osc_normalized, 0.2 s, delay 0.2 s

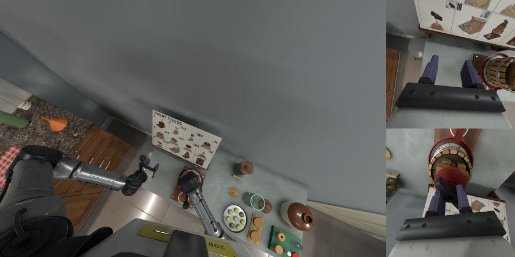R 197 26 268, 0 0 -100, -22 97 0, 27. L 242 259 241, 63 -13 -77, -21 -98 0, 50. Base. Head 11 69. Camera 215 11 1023, 36 7 -93, 19 -98 0

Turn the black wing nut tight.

[0.000, 0.000, 0.000, 0.000, 0.000, 0.000, 0.15, 0.000, 0.000, 0.000, 0.000, 0.000, 0.000, -0.06, 0.000, 0.000, 0.000, 0.000, 0.000]
